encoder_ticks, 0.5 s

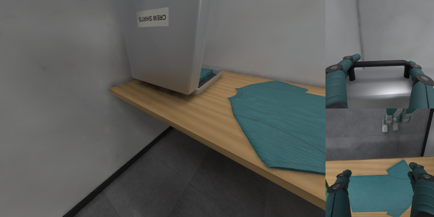R joints 86 69 -48 114 105 -107 -22, 383 -215 305, 0 0 -100, 0 100 0, 126, tips 0 -75 146, 12 74 147, -12 74 147. L joints 39 89 -15 105 -165 27 -19, 608 443 511, 99 -1 15, 0 -100 -8, 116, tips 0 73 146, 12 -52 149, -12 -69 146. Torso joints 487. Base. Head 40 33. Camera 177 58 264, 64 54 -55, 64 -77 0
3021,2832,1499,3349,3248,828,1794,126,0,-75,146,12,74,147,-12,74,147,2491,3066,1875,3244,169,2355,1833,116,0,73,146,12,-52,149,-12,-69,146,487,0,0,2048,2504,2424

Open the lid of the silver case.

3019,2834,1499,3350,3248,830,1793,126,0,-75,146,12,74,147,-12,74,147,2407,3022,1986,3276,169,2373,1782,100,0,47,152,12,-50,149,-12,-31,150,487,0,0,2048,2503,2424
